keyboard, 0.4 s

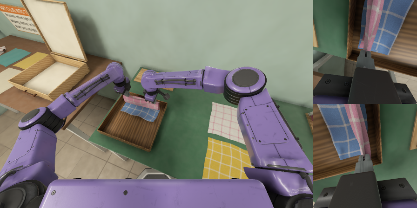R -17 567 416, 5 99 16, 33 -16 93, 3. L -190 572 478, 5 99 15, -33 15 -93, 2. Base. Head 0 55. Camera 683, 0 82 57, 100 0 0

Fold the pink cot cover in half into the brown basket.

R> d6 r4 w17 k6 e1 j2 L> d7 r3 w18 k6 e1 j2
